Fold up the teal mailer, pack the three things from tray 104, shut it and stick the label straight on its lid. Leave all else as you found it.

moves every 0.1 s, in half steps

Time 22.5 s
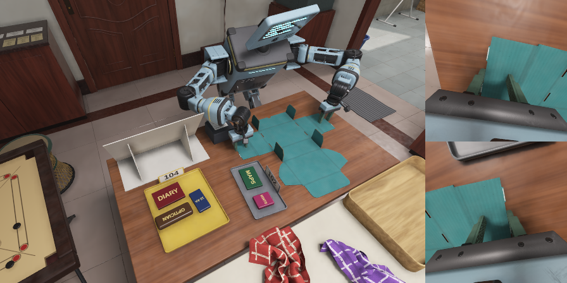C547 R530730451506600502407506463046e463680493 L650728501494600498407494463047e694671568

R508476503 L491474496
R512468505 L488468495
R517462507 L483464493e495480494
R522458509e513478494 L478460491e490476489
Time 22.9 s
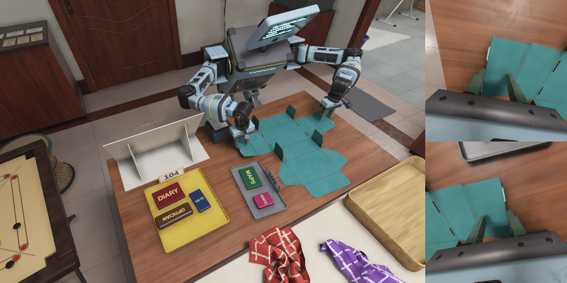C547 R531723452505600502407506463047e463678493 L649722500494600498407494463047e693668567

R530458510e515474495 L471456487
R536458513 L463456485
R544464516 L455462482
R547470519504498494500 L452468479496500506500
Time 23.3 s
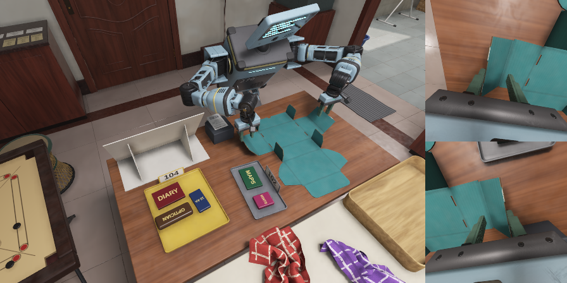C547 R537714454506600502407506463046e467673491 L642712498494600498407494463046e690663563

R553476521504498491500 L446476478496500509500
R555486522504500491500 L446486478496500511500
R558494522504500491500 L444494477496502511500
R555502522504500491500 L444502477496502509500
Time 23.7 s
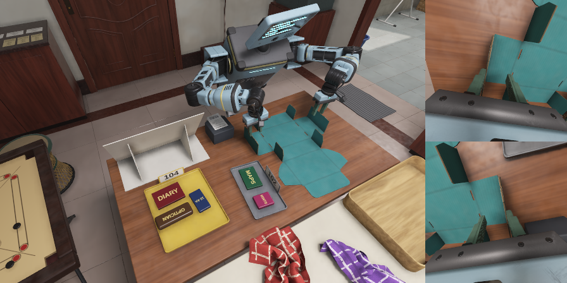C547 R548710459511599504408512463044e473671489 L631708493489599495408488463045e685661558

R553510521505500488500 L446510478496500511500
R542514517505500488500 L457512481497500513500
R503506501502500495500e494500501 L496504497498500505500
R461494484499500503500e475490508 L540494513499500498500e520494526
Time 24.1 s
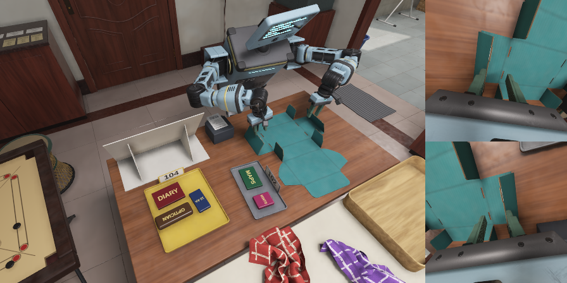C547 R552710460515599506409516463043e476673488 L627709492485599494408483463044e683663554

R437496473498500505500e463494512 L563496524502500495500e531490540
R435502472 L566502525
R438504475499500503500 L561502523501500497500
R452498479498496501500 L551496522501502497500
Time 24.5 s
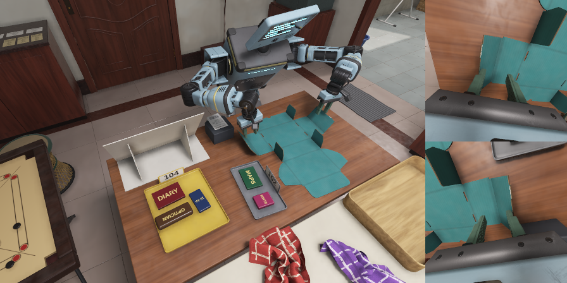C547 R539710455512599506408514462044e468672491 L640709497487599495408486464044e689663563

R494496496496478496500 L518490522500518496500
R538498513494458492500 L487488522500534496500
R561500523493448490500 L471488523501540493500
R565500523492446488500e530500489 L469488522500542491500
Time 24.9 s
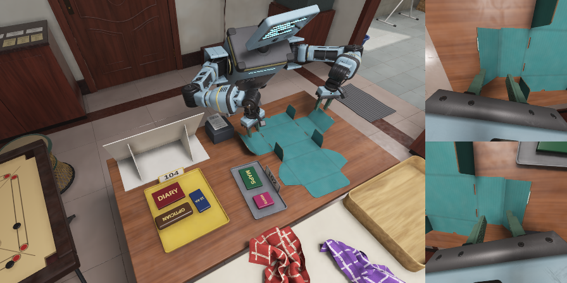C547 R547710458517598506425517436044e470673490 L638706502491600498401490486044e690662565

R563500524492446488500 L469486522500542491500
R563500524492446488500 L469486522501542493500
R566506525492446488500 L468490521501542493500
R569508526492446488500 L469490518498542492500
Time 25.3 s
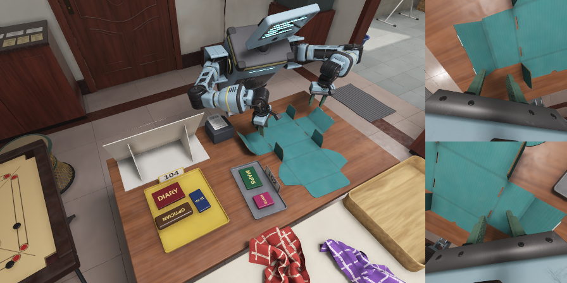C547 R561710463523597508458517411044e478675488 L631703506496600499402496518044e688660562

R575512530491448487500 L467492519498542492500
R580518531490448485500e544514489 L466494517496542493500e487488487
R585526536489450483500 L462498514496542493500e484484486
R586530538488452481500 L462498514496542493500e482488482
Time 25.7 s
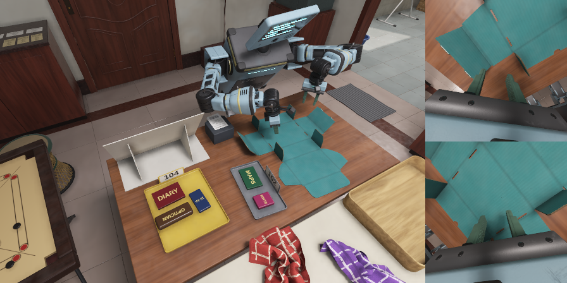C547 R578715470530595511496513401044e488678485 L624703510502600497412503547044e685657558

R589532539488452481500 L462498512496542493500
R588534537487452482500 L462502510495542494500
R582538535489456483500 L462506508494540492500
R571538530491464487500 L459506507492540493500
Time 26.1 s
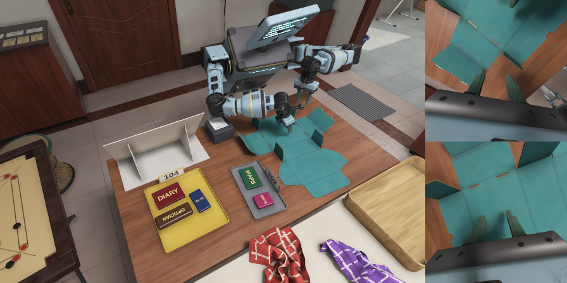C547 R597723478537592515531503405044e500685485 L616703512506599492431510572044e681656554

R543538519496478491500 L457506508492542493500
R517538507497492495500 L459506507493542495500
R503538501499498498500 L461506506493540495500
R500536500 L462506505495536494500e480492483
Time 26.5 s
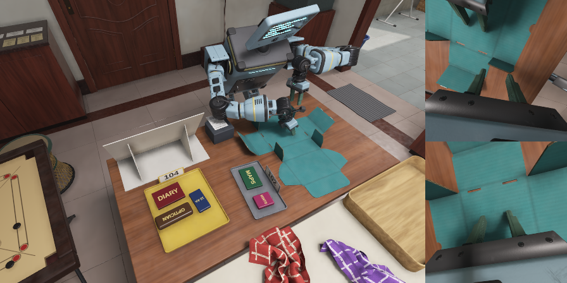C547 R600729480539590516538500407044e504690485 L607704514507598484456517588044e676656549

R498528501e496506500 L477504503496522496500
L491502500497510499500
L499502498500504500500
hold
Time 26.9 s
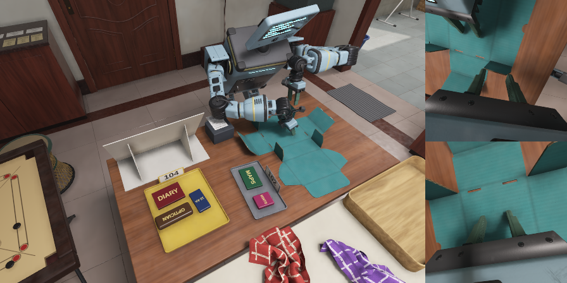C547 R600729480540590516538500407044e503690485 L604705514507598482464519591044e674655548

L501500497
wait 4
L503502496
hold
hold
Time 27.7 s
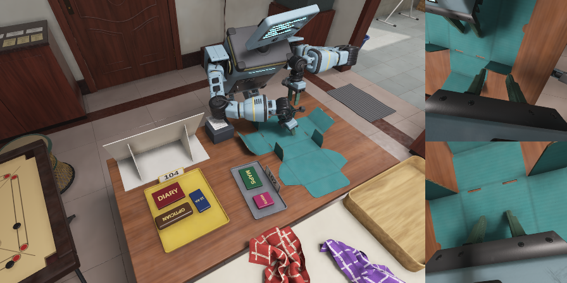C547 R600729480540590516538500407044e503690485 L605705514507598482464519591044e674655548

hold
L501500497500500500540
L501500497500500500540
L501500497500500500539
hold
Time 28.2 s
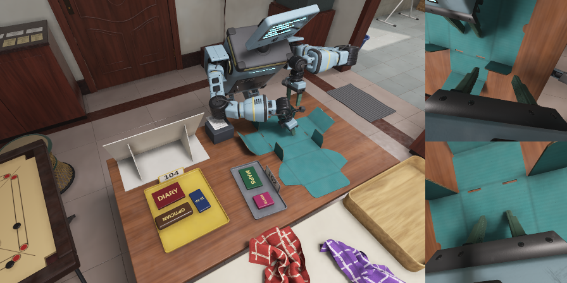C547 R600729480540590516538500407044e503690485 L605705514507598482464519591080e674655548

hold
hold
L501516497
L501542497
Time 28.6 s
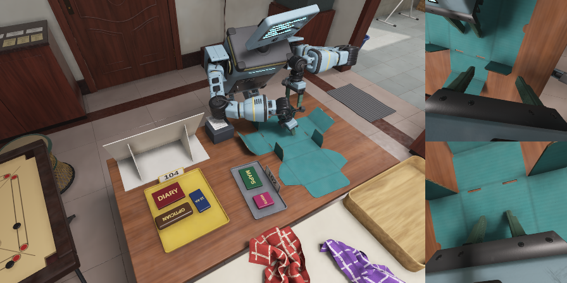C547 R600729480540590516538500407044e503690485 L605706514507598482464519591090e675656548

L504562498
L504566496
L506550490
L509526482
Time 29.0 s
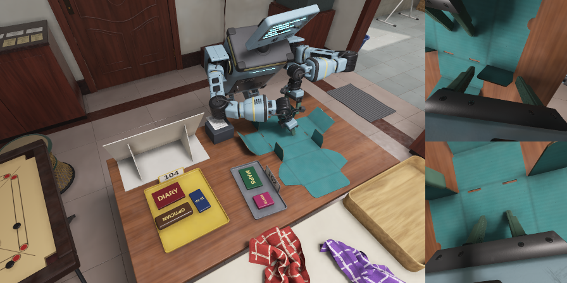C547 R600729480540590516538500407044e503690485 L605718513507598482464519591090e675663546

L511504477
L509490482
L509482478
L511478472497498499500
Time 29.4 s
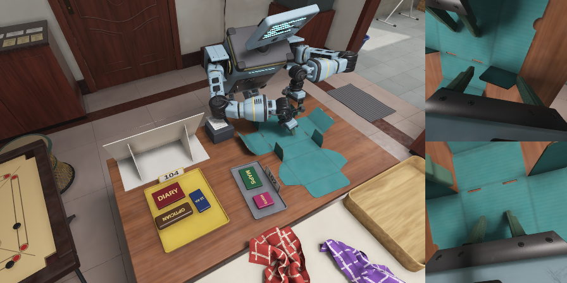C547 R600729480540590516538500407044e503690485 L606716510507598484464518592092e676663546

L513476467e500482504
L515476463
L519476457
L522480454
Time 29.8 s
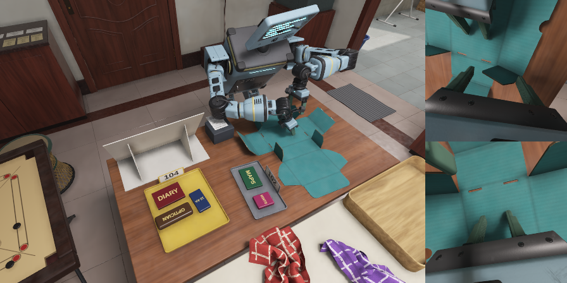C547 R600729480540590516538500407043e503690485 L608710505506599484463517591092e675660547

L522486449
L522494446
L524502445
L524510445
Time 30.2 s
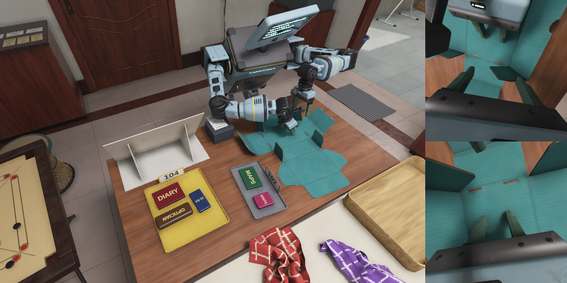C547 R600729480540590516538500407043e503690485 L612706496506599484463517591091e674660546

L523518448
L521524452e494508492
L518514460500500500500e492502493
L515490468507500501500
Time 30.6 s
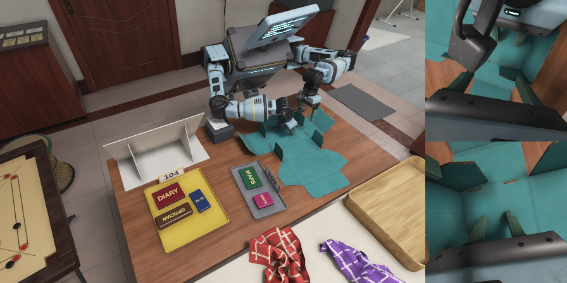C547 R600729480540590516538500407043e503690485 L616707487506599485463516591090e673660544

L518476460513500504500
L524482441520500508500
L528502430522500509500
L528506430522500509500
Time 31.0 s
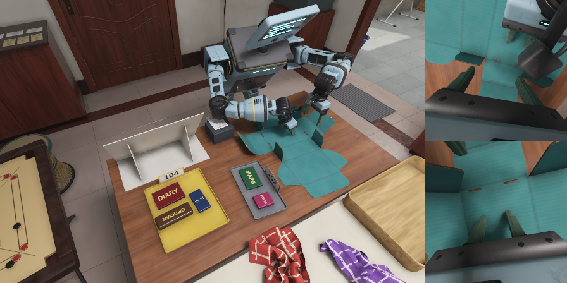C547 R600729480540590516538500407043e503690485 L621704476500600499462501593090e665661538

L524506437520500508500
L522506449516500505500
L515506459512500505500
L515504463511500504500
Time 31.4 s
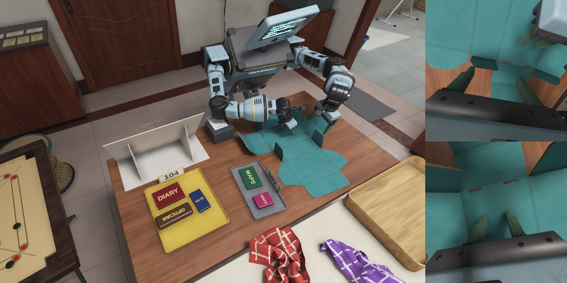C547 R600729480540590516538500407043e503690485 L625705465495599512463487592090e652664531

L513504467511500504500
L510504475508500503500
L506504486
L505502493
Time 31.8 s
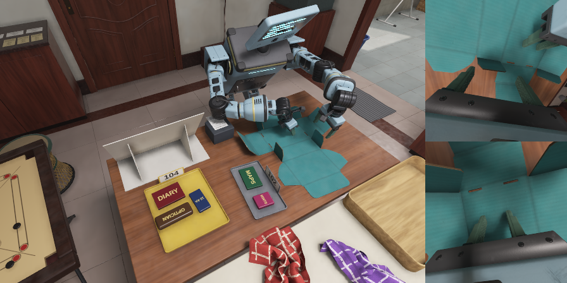C547 R600729480540590516538500407043e503690485 L627705460492598518463481591090e638665526

hold
hold
hold
L500526496
L498552492502502499500
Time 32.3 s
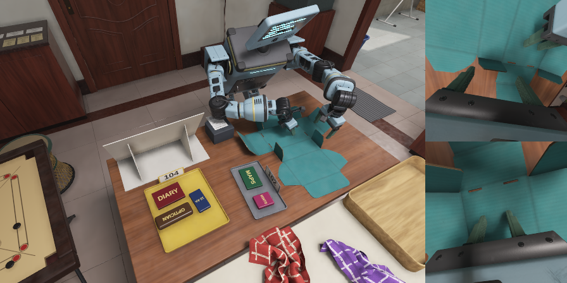C547 R600729480540590516538500407043e503690485 L627707460493598517463482591090e638666526

L499564494
L496558497
L496538506e532514506
L492514515e541498511
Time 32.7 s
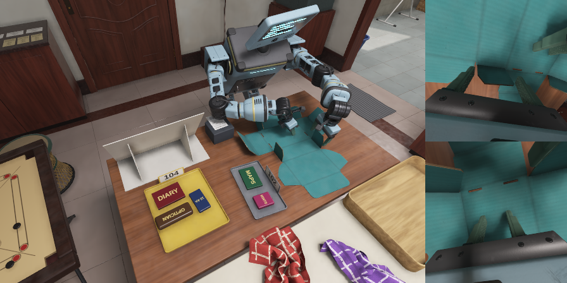C547 R600729480540590516538500407043e503690485 L626718460493598518464481591090e641671526

L495494516
L496486513
L492480515
L488476521
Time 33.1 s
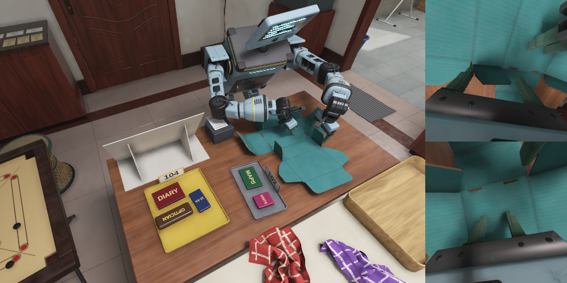C547 R600729480540590516538500407043e503690485 L625715462494598517464482591092e647669528

L487474527
L487476531
R500528500 L484480539504502503500
L482484545
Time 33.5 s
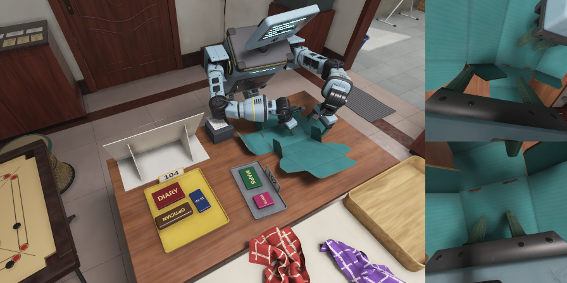C547 R600729480540590516538500408043e503690485 L623709468494599516464483592092e654666531

L481488547
L481496547e530496516
L479504548e528496515
L479512548e529502517
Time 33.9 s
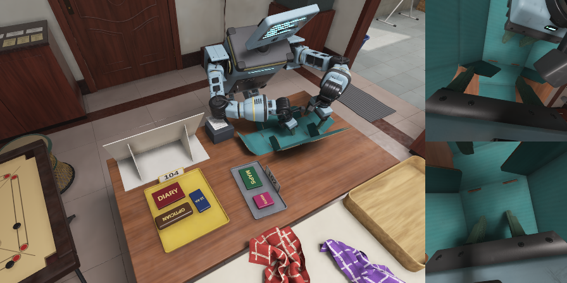C547 R600729480540590516538500408043e503689485 L619706478494599515464484592091e661664535

L483522546
L485528541
L491532527511500504500
L496534513514500506500
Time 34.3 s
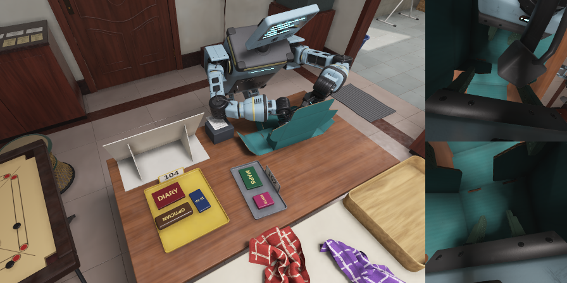C547 R600729480540590516538500408043e503690485 L616707486494599516464483592088e665664538

L500534504514500506500
L501534502513500504500
hold
L504534498
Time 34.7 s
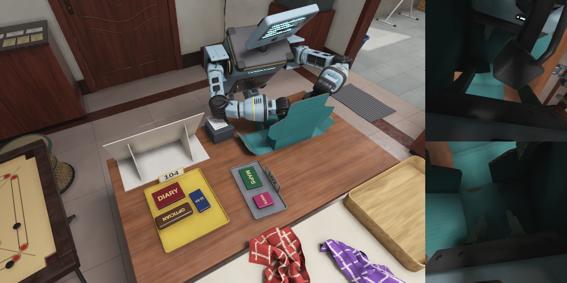C547 R600729480540590516538500408043e503690485 L615707487493598519464480591086e665665538

hold
hold
R477496494499510512460
R453464490499518521460
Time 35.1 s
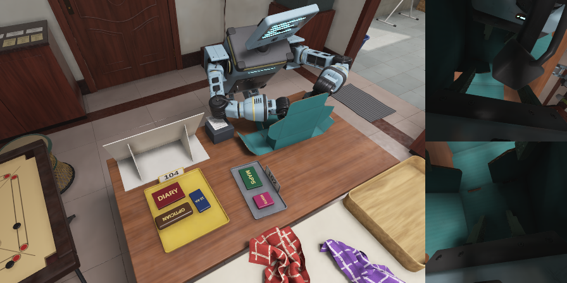C547 R598729480537592515536501407042e503689485 L615707487493598519464480591085e665665538

R441434485498524523460
R442430491501528524473
R451446504501538524500
R461464520503548523500e489452501
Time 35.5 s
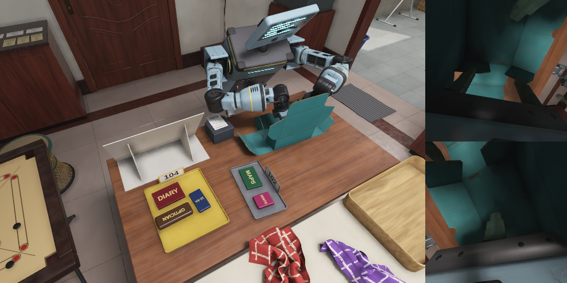C547 R586715480524597508514504401000e498678484 L615707487493598519464480591086e665665538

R470480529504552521500
R474488533503554519500
R477492534503556519500
R477492534502556517500
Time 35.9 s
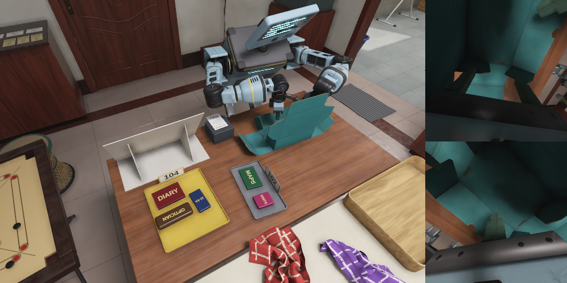C547 R580711487512599502474505404000e498671485 L615707487493598519464480591086e665665538

R479494535502556517500
R479498539503556514500e506472504
R483502546504556512500
R485508550504556507500
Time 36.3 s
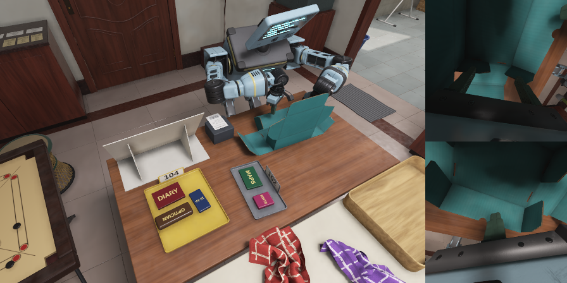C547 R575710497502600499437501422000e498666485 L615707487493598519464480591086e665665538

R488516557503558505500
R489522559502558504500
R493534553501550502500
R496544538502540499500
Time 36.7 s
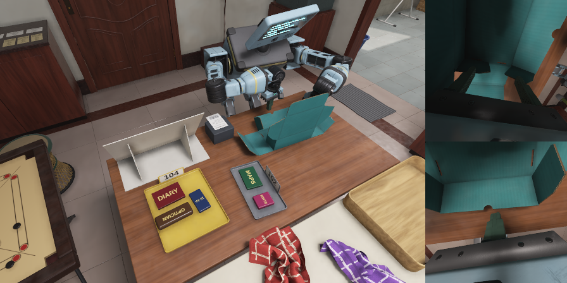C547 R572714509499600499412499453000e500665485 L615707487493598519464480591086e665665538

R504546507502522499500
R510538479
R518510460
R521484452
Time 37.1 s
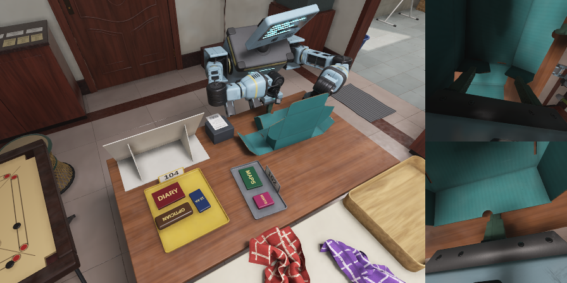C547 R574720508500600500407500462000e500669485 L615707487493598519464480591087e665665538

R522472446e508482503
R523478444e505484502
R522488445
R520498450 L502530499508500503500
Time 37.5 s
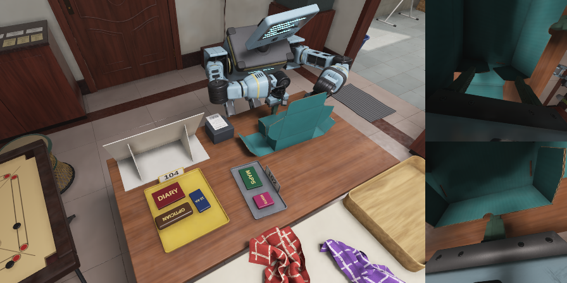C547 R578715498500600500407500462000e502666485 L615708487493598518464480591088e665665538

R513502467 L504534498497500499500
L504536498486500494500
L504538498479500490500
L504536498480500492500
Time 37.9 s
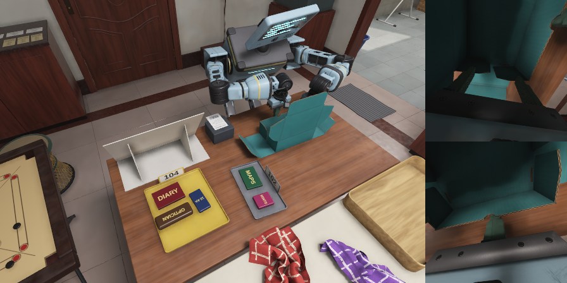C547 R579715494500600500407500462000e503667485 L615709487498600505463495593089e669665540

R503502496 L504532498489500496500
hold
hold
hold
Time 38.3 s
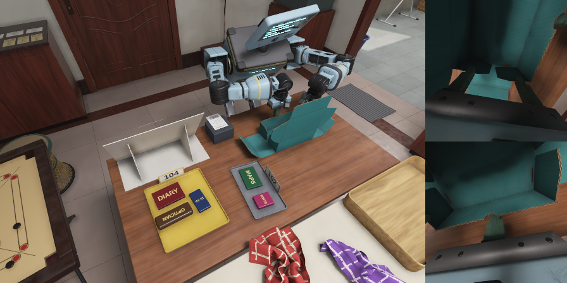C547 R580715493500600500407500462000e503667485 L615709486499600501463499593089e670664541

hold
R490470494500498500500
R475442486502496499500
R453444468503496496500
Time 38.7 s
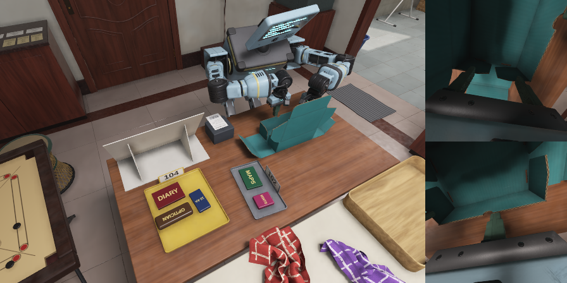C547 R577709492500600500408500461000e501664486 L615709486499600501463499593089e670665541

R437468451504498494500
R428486440503500492500e414506507
R426496436504500491500e416512511 Le503504501
R424500433506498490500e418518514
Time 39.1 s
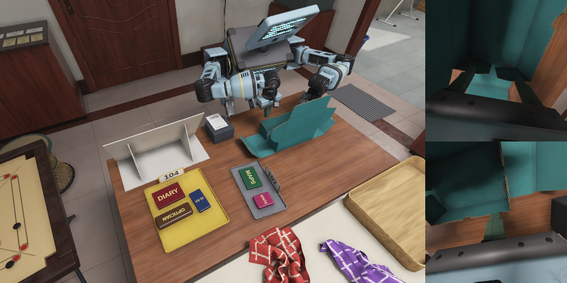C547 R562704481506600503409507460000e484665487 L615709486499600501463498593089e670664541

R427502429506498490500e426516517
R431504425509500491500
R437506422512500492500
R443512417516498492500
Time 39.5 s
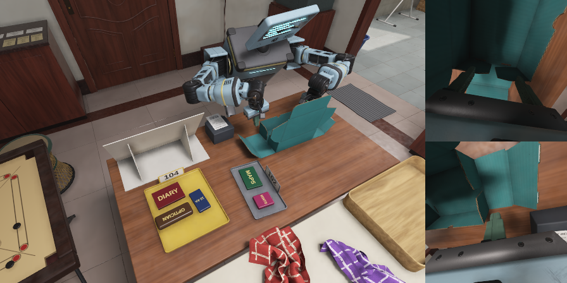C547 R547705465513599510410516460000e471669490 L615709486499600501463499593089e670664541

R450516413519496493500
R457518414520496495500
R463518416521496494500
R470518426520496495500e549494487
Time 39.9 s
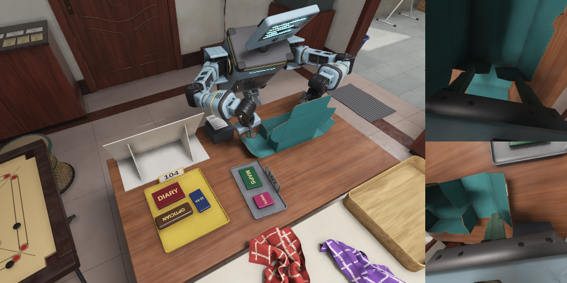C547 R537708447518595525412527461000e475673488 L615709486499600501463499593089e670664541

R475516436515496495500e554484487
R479510444512496496500
R484510459508498498500
R493508477504500500500
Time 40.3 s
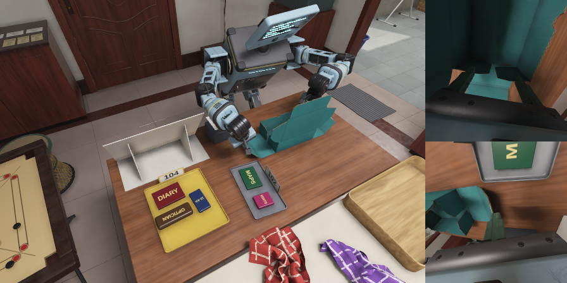C547 R532710436521591535414534462000e487671486 L615709486499600501463499593088e670663541

hold
hold
hold
hold
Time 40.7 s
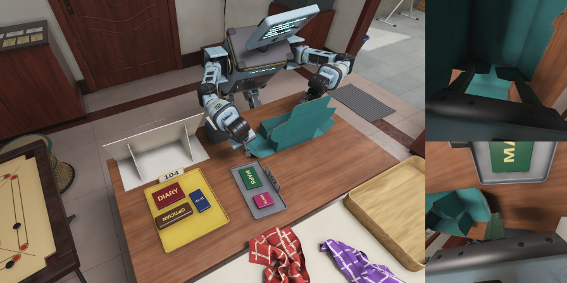C547 R531711435521591535414534462000e489671485 L615709486499600501463499593088e670663541

hold
hold
R502502495
hold
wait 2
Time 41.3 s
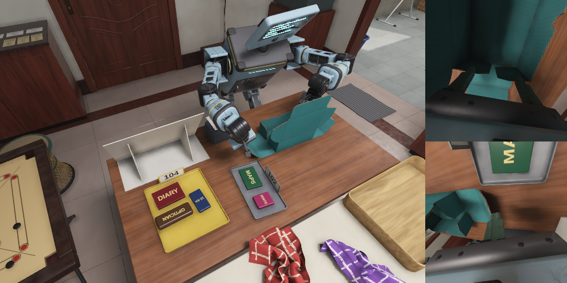C547 R531711435521591535414534462000e490671485 L615709486499600501463499593088e670663541

R504534500504498494500
R509564500505498488500
R518564504505500488500
R530540510504500491500
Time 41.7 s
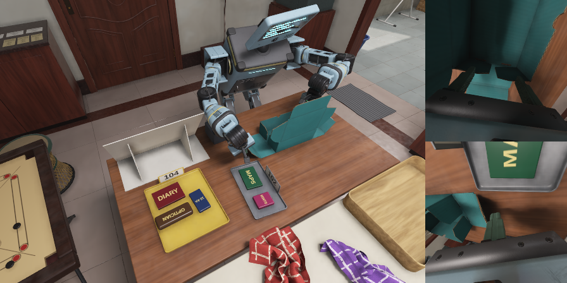C547 R533720436526589538416540463000e489677485 L616709486499600501463499593088e670663541

R537528515
R537528515
R538534514
R532524511
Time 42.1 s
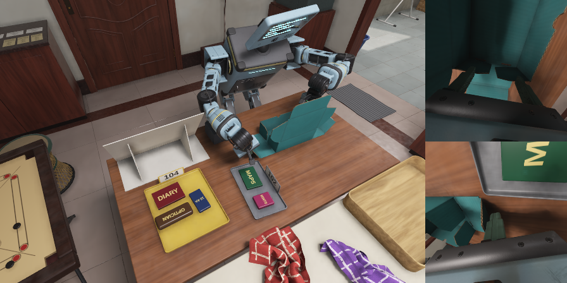C547 R541726439527588539417542463000e489681485 L616709486499600501463499593088e670663541

R524502508e501494502
R518478504
R518460504
R521456507
